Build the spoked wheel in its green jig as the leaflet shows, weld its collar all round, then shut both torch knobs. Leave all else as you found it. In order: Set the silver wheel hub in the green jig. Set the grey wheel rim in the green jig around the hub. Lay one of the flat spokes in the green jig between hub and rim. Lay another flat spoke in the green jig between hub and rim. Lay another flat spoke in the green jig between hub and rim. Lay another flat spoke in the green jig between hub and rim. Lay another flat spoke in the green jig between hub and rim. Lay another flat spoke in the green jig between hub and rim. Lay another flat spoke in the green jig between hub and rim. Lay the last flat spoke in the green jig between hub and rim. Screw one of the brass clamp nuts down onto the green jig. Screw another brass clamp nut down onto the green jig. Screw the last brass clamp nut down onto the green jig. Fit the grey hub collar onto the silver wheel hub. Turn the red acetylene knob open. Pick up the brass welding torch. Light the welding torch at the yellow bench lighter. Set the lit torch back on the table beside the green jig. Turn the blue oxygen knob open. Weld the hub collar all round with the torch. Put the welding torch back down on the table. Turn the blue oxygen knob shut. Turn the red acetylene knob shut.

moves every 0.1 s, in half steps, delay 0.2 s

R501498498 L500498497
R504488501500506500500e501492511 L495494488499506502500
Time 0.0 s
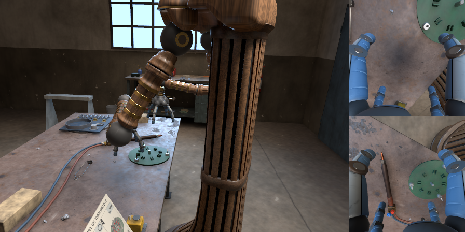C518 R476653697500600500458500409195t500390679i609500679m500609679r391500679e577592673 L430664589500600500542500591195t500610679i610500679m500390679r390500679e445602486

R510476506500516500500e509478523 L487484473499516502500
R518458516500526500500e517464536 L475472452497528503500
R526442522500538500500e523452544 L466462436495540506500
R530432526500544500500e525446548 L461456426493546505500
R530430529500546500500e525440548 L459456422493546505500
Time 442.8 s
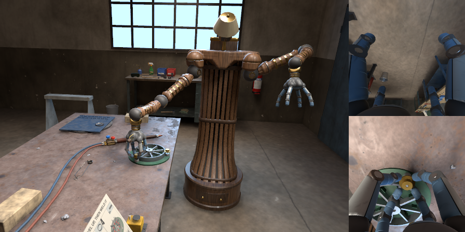C518 R440693621500600500440500580044t500468679i532500679m500532679r468500679e476626719 L703606645499595468573523564195t500610679i610500679m500390679r390500679e763524754

R497498503500404500500
R500498503498402499500
R500498503498404499500e490484496
R500498503500404500500
R499496502500404500500e490476494
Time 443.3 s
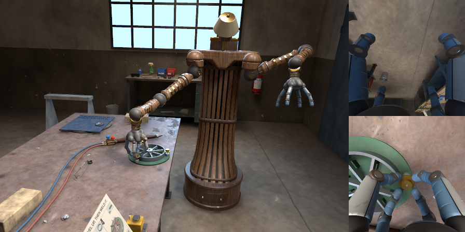C518 R440693621500600500400500499044t500468679i531500679m500532679r468500679e473623721 L703606645499595468573523564195t500610679i610500679m500390679r390500679e763524754

R502498501501404498500
R500498503501404498500
R500498503498404499500
R497496503498404499500e494484498
R500498503500404500500
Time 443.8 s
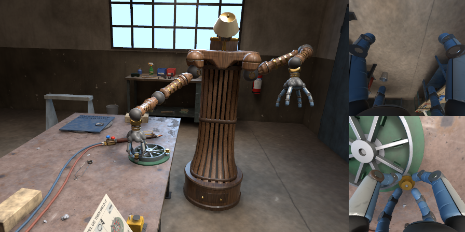C518 R440693621500600501441500419044t500468679i531500679m500532679r469500679e470619721 L703606645499595468573523564195t500610679i610500679m500390679r390500679e763524754

R500498503500404500500
R502500501500402500500e498484493
R500498503500402500500
R500496503500404500500
R500498503500406500500
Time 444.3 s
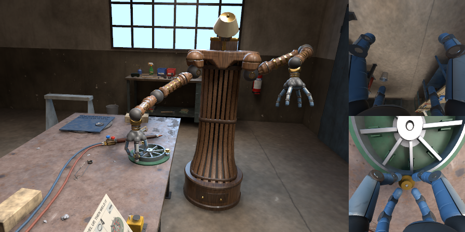C518 R440693621500600500531500405044t500468679i531500679m500532679r469500679e467616722 L703606645499595468573523564195t500610679i610500679m500390679r390500679e763524754

R500498503500408500500
R500498503500408500500e498486493
R500498503500408500500
R500498503498408499500
R500498503498408499500
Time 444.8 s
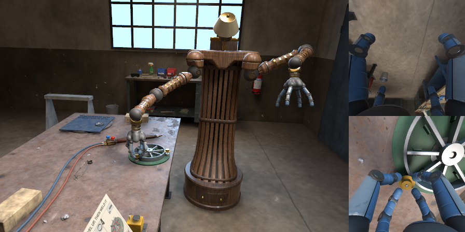C518 R440693621499600500594501466044t500468679i531500679m500532679r469500679e466614722 L703606645499595468573523564195t500610679i610500679m500390679r390500679e763524754

R500498503500408500500e501486493
R502498501500408500500
R500496500500408500500
R500498503500408500500e499482492
R502498501500410500500t500502500i498500500m500499500r502500500e494464492
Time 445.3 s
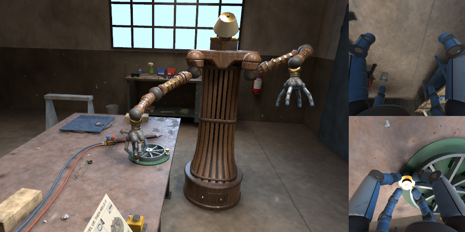C518 R440693621500600500581500559044t500468679i531500679m500532679r469500679e465611722 L703606645499595468573523564195t500610679i610500679m500390679r390500679e763524754

R500496503498436499500t500506500i494500500m500495500r506500500e492466493
R499496504498474499500
Rt500506500i494500500m500495500r506500500
Rt500506500i494500500m500495500r506500500
Rt500506500i494500500m500495500r506500500
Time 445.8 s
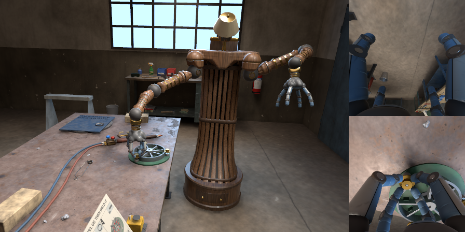C518 R440693621500600500545500589033t500474679i526500679m500527679r474500679e462605722 L703606645499595468573523564195t500610679i610500679m500390679r390500679e763524754

Rt500506499i493500499m500494499r506500499
Rt500501499i498500499m500494500r502500499
Rt500506496i491500495m500493496r509500495
Rt500512494i483500491m500485492r517500491
Rt500517491i475500486m500478486r525500486
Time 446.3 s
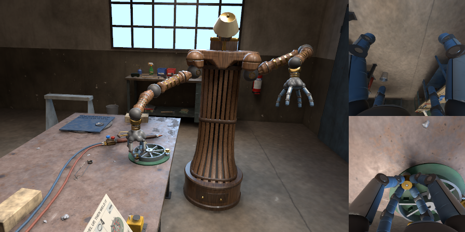C518 R440693621500600500545500589026t500478680i523500681m500523680r476500680e462605722 L703606645499595468573523564195t500610679i610500679m500390679r390500679e763524754

Rt500517491i474499485m501477486r526501485
hold
hold
R502498501500542500500e518528494
R502498501500586500500e530556496
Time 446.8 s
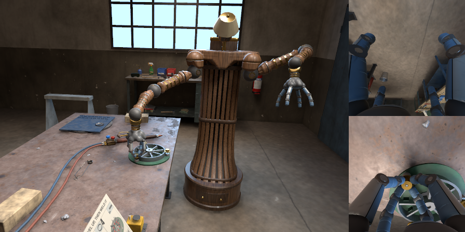C518 R440693621500600500545500589024t500480679i523502680m498523679r477498680e462605722 L703606645499595468573523564195t500610679i610500679m500390679r390500679e763524754

R502498501499600502500
R502498501499598502500
R502498501500594500500
R502498501500594500500
R502498501502596501500
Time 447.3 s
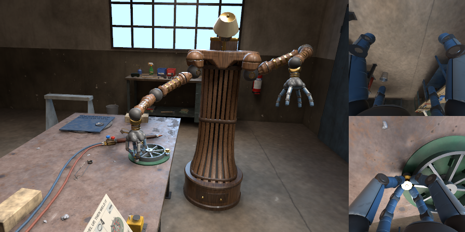C518 R440693621500600500595500531024t500480679i522502680m498523679r477498680e465614723 L703606645499595468573523564195t500610679i610500679m500390679r390500679e763524754

R502498501502598501500
R502498501499598502500
R502498501499596502500
R502498501500596500500
R500498500501596498500
